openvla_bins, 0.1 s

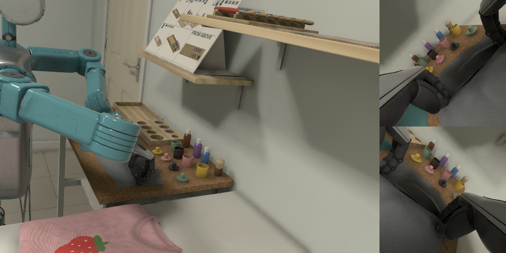R -167 170 1156, -14 93 33, 87 -4 49, 1, tips 16 40 123, 21 57 125, 5 55 124. L -247 108 1304, -14 94 31, -87 3 -49, 0, tips 13 -42 122, 21 -54 124, 4 -57 124. Base. Camera 563, 15 -94 -32

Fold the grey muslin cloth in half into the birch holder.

128 128 128 128 128 128 9 128 128 128 128 128 128 128 128 128 128 128 128 128 128 128 6 128 129 129 128 128 128 128 128 128 128 128 128
